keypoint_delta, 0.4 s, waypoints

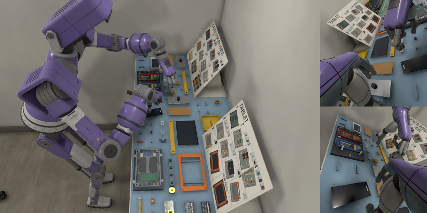R -33 1016 936, 1 100 0, 49 0 87, 34, tips 15 13 111, 16 81 112, 6 43 74, -10 40 66. L 36 990 1093, 0 100 1, -59 -1 80, 64, tips 15 -7 125, 24 -86 125, 7 -86 125, -10 -40 66. Base. Camera 1112, 0 74 68, 100 0 0

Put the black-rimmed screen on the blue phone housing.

R491533520524500488473500511t500499501i500501500m500500500r500500500 L512500574488501497509501503t500500500i500501500m500500500r500499500 B500500500
